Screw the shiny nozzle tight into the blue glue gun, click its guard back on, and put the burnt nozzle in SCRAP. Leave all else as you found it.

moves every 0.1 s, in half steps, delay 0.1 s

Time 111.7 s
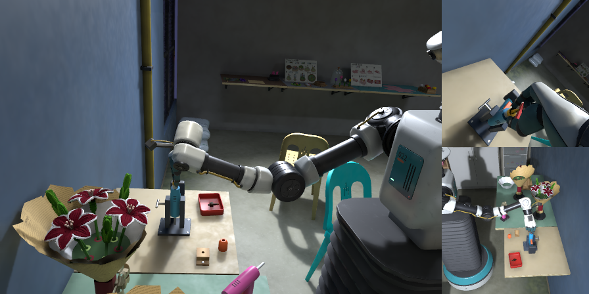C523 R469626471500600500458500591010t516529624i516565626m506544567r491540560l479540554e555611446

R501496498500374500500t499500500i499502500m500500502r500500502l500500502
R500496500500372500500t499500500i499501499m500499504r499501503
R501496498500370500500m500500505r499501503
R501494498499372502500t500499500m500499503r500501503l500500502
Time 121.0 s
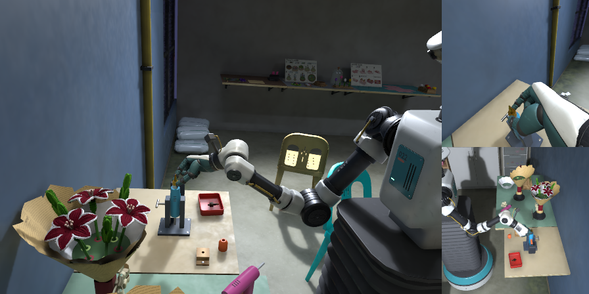C523 R470627471435567464452500587004t514533623i516560626m507545563r490543556l478542551e582638459

hold
Rt509530486
R503496499
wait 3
R501496496t506522492i504476490
Rt502507498i501493498
R501496496500498500500t500499500i499501500
R500496496500496500500t500497500i499503500
R501498498500492500500t500495500i499505499
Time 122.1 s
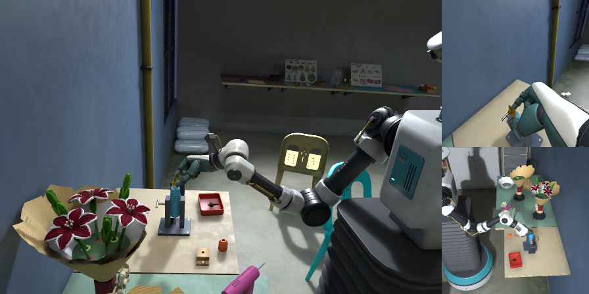C523 R469627471435567463450500587007t513531624i516563626m507545563r490543556l478542551e582638459

R500498500500484500500t501493500i499506499m500500502r500500503l500500503
R499498504500468500500t501495500i499505499m500499507r500498506l501498505
R498496506500450500500t501498501i500502500m500499505r500499504l501497505
R497496507500436500500m500499507r500498505l501498504
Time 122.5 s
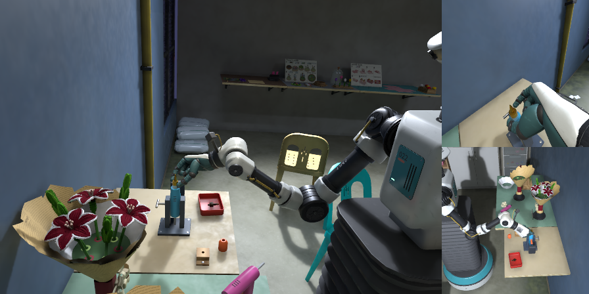C523 R469628471444567451434500575016t514525624i515569625m507544568r490542561l479540555e582637469

R495496507500428500500m500500505r500499504l500500503
R496494505500436500500m500500505r500498503l500500502
R497492503499448502500r500500502l500500502
R500492500499468502500r500500502
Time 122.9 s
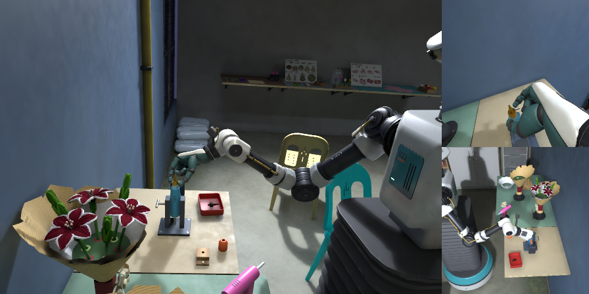C523 R469628472469567432409500542015t514526625i515568625m507543573r490540565l478539559e580630488

hold
hold
hold
R501498498t501506500i500496500
hold
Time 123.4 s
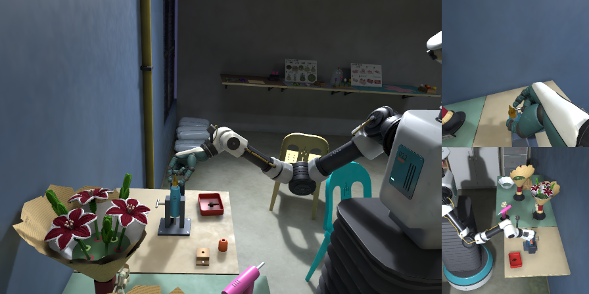C523 R469627472473566430407500536015t514526625i515568625m507544574r490540566l478539559e579628490

R501498498i500496500
R503496499500502500500t500505500i500495500
R503496497500508500500t500500499
R503496497502516501500i500495500
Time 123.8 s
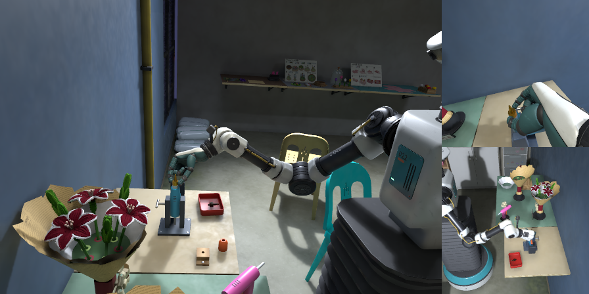C523 R469627472472566431407500537007t515531625i515563625m507544574r490540566l478539559e580629490

R506496496502526501500t501508498i501494498
R507498494500536500500t502523493i503482493m500500498r500500497l501500498
R509498493500544500500t504534486i506471486m500500497
R507496492500550500500t505536483i507468483r500500497l501500497
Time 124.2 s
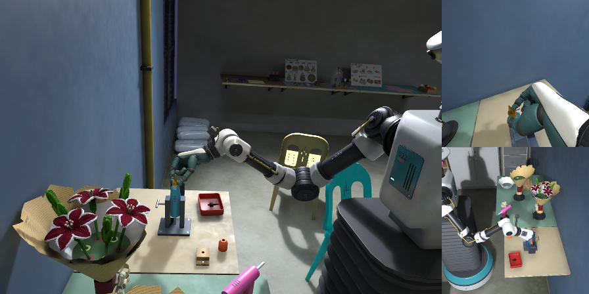C523 R469627472459567437416500554004t514532624i516560625m507544573r490540565l479539558e582634481

R507498492500554500500i507467483m500500497r500500497
R506498491500554500500t507534484m500500497r500500497l501500498
R506498491500550500500i507467482m500500497r500500497l501500498
R505498493502540501500t508533485m500500497r500500497l500500498
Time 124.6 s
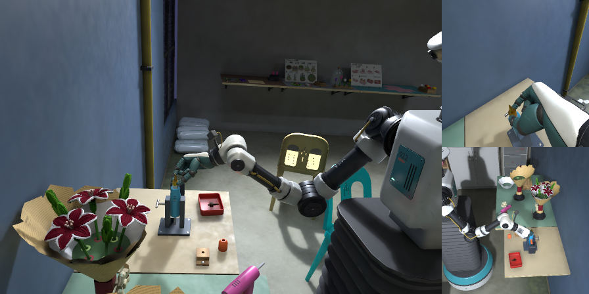C523 R469627471441566455440500580002t512535623i515561625m507544569r490540561l479539556e582638464

R501498496502524501500
Rt509532485m500500497r500501497l500500498
hold
Rt510532485m500500497l500501498
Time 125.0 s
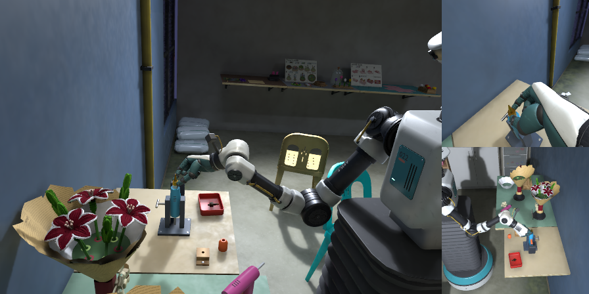C523 R470627471435566464452500588002t512535623i516560625m507544566r490540558l479539553e582638459

hold
R501498498m500501498r500501499l500501499
hold
hold
Rt509533484i507469483r499501499l500501499
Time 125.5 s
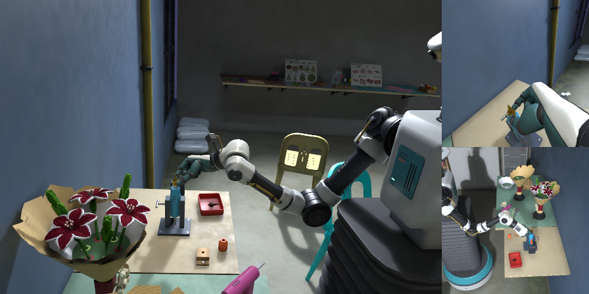C523 R470627472435567464452500588002t514535623i516559625m507545563r490542557l478541551e582638459

R498496495
hold
R496496494t504518494i503484494
Rt499500500i500499500r501500500l500499501
R494498493500498500500t500498500i500502500
R494498493500496500500t501496500i500504500
R495498496500492500500t502493500i500506500m500500502r500499502l501500501
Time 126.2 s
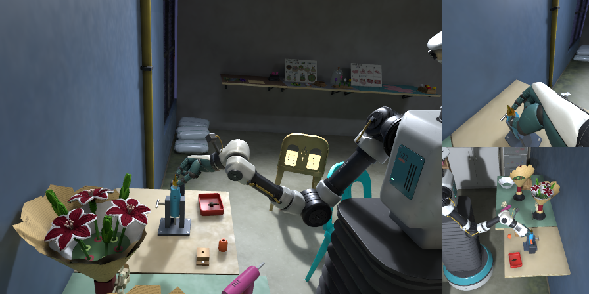C523 R470627471435567464452500587006t513532624i515562625m507545563r491542556l478541551e582638459

R498498499500488500500t502493500i500507500m500497504r499499504l501499504
R499496502500476500500t501495500i499505500m499498507l501499503
R500496504500460500500t501499500i500501500m499499507r500499506l501499505
R497496507500442500500m500501506
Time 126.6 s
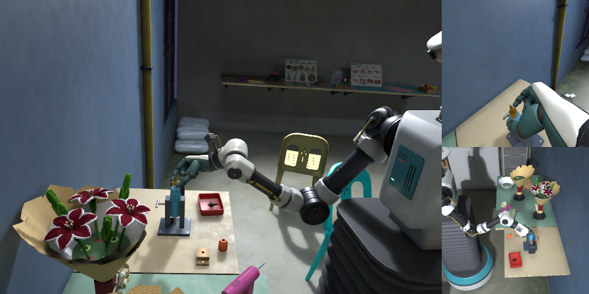C523 R469627471439567457441500581015t515525624i515569625m506543568r490541560l478540555e582637467

R495498507500430500500m500500502r500499505l500500504
R495496507500430500500m500500502r500500502l500500502
R496494505500442500500m500500502r500500502
R497492501500458500500l500500501
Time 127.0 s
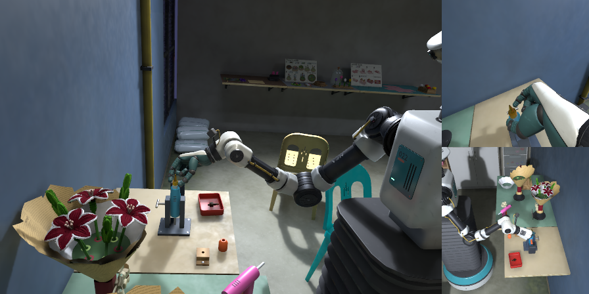C523 R469628472464567435413500549014t515526624i516568625m506543572r490540565l479539559e580631487

R501494498500476500500
hold
hold
R503496499
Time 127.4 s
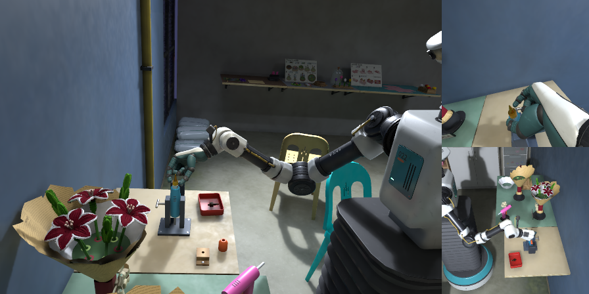C523 R469627472474567431407500536014t515526624i516568625m507543574r490540566l478539560e579628490

Rt500502500i500498500
Rt500503500i500497500
R503496499500502500500
Rt500503500i500497500
R503496497500504500500i500497500
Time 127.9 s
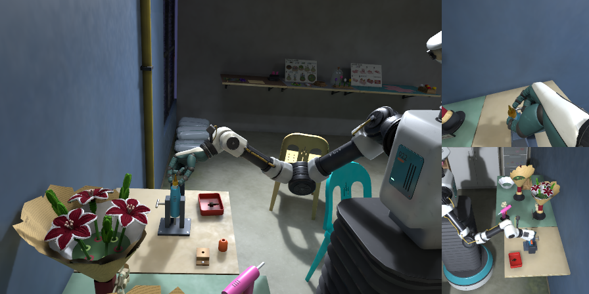C523 R469627472473567431407500536010t515529624i516565625m507543574r490540566l478539560e579628490

R503496497500508500500t500503500i500497500
R503498497500512500500t500498500i500497500
R504498495500522500500i500496500
R505496493500532500500
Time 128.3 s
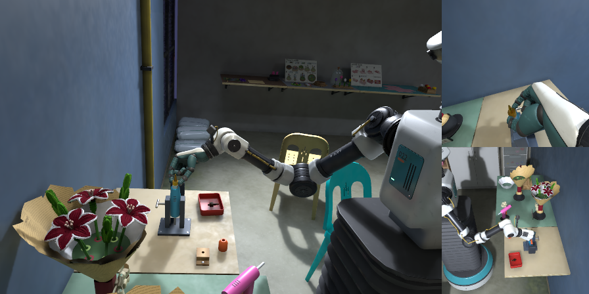C523 R469628472467567433410500544008t515529624i516562625m507543574r490540566l478539560e580630488

R507496492500544500500i499500500
R509496493500550500500t501511498i502490497m500500499r500500499l501500499
R510496491502554501500t502524492i504477490m500500497r500500497l501500497
R508496490502554501500t504534485i507467482
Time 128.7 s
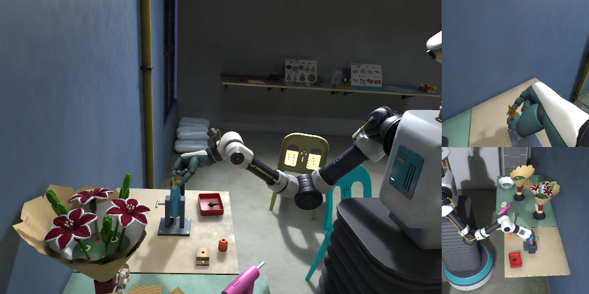C523 R469627472448567447429500570005t515532623i516560625m507543573r490540565l479539559e582636474

R507496492500550500500m500500497r500500497l501500497
R505496493500542500500i507467482m500500497r500500497l500500498
R504496495502526501500t506530487m500500497r500500497l500500498
R503498497502512501500m500500497r500500497l500500498
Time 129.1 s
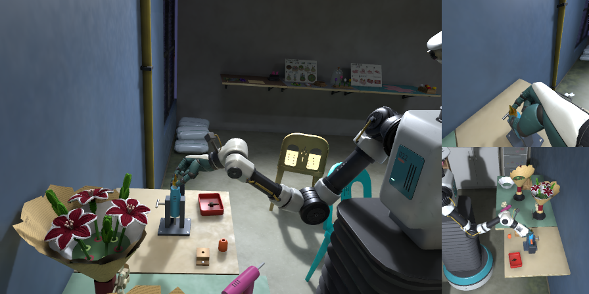C523 R469627471435567463450500587002t512534622i516561625m507543569r490540561l479539555e582637460

Rt508529487m500500497r500500497l500501498
R503498499
Ri507466482m500500497r500501498l500501498
Rt505519493i504478491m500500499
